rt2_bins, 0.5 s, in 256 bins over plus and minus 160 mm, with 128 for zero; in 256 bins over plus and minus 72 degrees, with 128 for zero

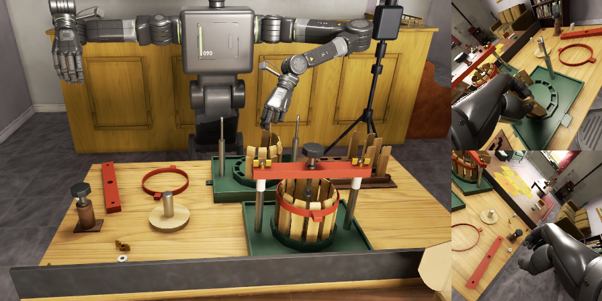R 411 -436 377, 0 0 -100, 97 25 0, 30, tips 15 24 124, 21 69 125, 4 69 125, -12 70 122, -28 72 109. L 366 150 185, -7 -17 -98, -88 47 -2, 3, tips 15 -36 124, 25 -54 126, 6 -55 125, -10 -43 56, -22 -42 51. Base. Camera 1473 -76 674, -88 7 -46, 7 100 0

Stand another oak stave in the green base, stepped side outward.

0 128 128 128 128 128 128 176 128 128 128 128 128 128 128 128 128 128 128 128 128 128 128 128 128 120 131 127 132 255 128 128 128 128 128 128 128 128 128 128 128 128 128 128 128 128 128 128
